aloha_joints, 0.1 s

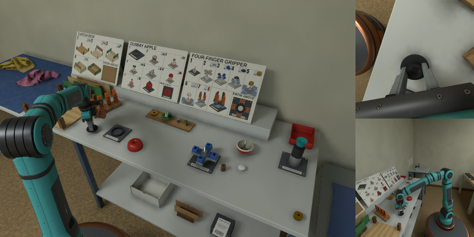R joints -104 6 106 0 68 84, -93 617 37, 0 0 -100, -35 94 0, 33. Base. Camera 563 -353 891, -13 78 -61, 99 15 -3
[-1.816, 0.107, 1.848, -0.002, 1.188, 1.463, 0.30, 0.000, 0.000, 0.000]

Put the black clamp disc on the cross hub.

[-1.810, 0.101, 1.845, -0.002, 1.198, 1.458, 0.21, 0.000, 0.000, 0.000]
